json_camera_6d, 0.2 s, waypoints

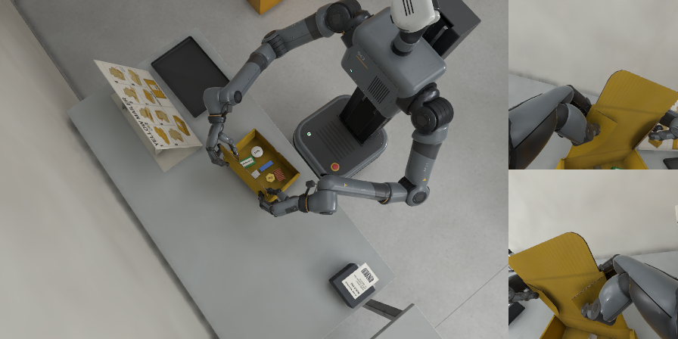R -90 -39 1360, 60 72 35, -72 67 -16, 31, tips 17 19 123, 25 66 124, 6 67 124, -13 40 63. L 35 81 1326, -63 -48 61, 70 -69 19, 1, tips 17 -40 122, 24 -57 124, 6 -56 123, -14 -43 56. Base. Camera 1511, 0 -22 -97
{"right": {"position": [-0.090, -0.039, 1.360], "rotation": [0.349, 0.158, -0.924, -0.724, 0.672, -0.159], "gripper": 0.031, "thumb": [0.017, 0.019, 0.123], "index": [0.025, 0.066, 0.124], "middle": [0.006, 0.067, 0.124], "ring": [-0.013, 0.040, 0.063]}, "left": {"position": [0.035, 0.081, 1.326], "rotation": [-0.330, -0.547, -0.769, 0.699, -0.689, 0.190], "gripper": 0.001, "thumb": [0.017, -0.040, 0.122], "index": [0.024, -0.057, 0.124], "middle": [0.006, -0.056, 0.123], "ring": [-0.014, -0.043, 0.056]}, "base": [0.000, 0.000, 0.000]}

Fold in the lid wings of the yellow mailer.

{"right": {"position": [-0.089, -0.037, 1.360], "rotation": [0.349, 0.157, -0.924, -0.723, 0.672, -0.158], "gripper": 0.032, "thumb": [0.017, 0.019, 0.123], "index": [0.026, 0.067, 0.124], "middle": [0.006, 0.068, 0.124], "ring": [-0.013, 0.039, 0.067]}, "left": {"position": [0.034, 0.080, 1.327], "rotation": [-0.331, -0.545, -0.770, 0.700, -0.689, 0.187], "gripper": 0.000, "thumb": [0.018, -0.056, 0.115], "index": [0.023, -0.047, 0.120], "middle": [0.006, -0.047, 0.119], "ring": [-0.013, -0.042, 0.057]}, "base": [0.000, 0.000, 0.000]}
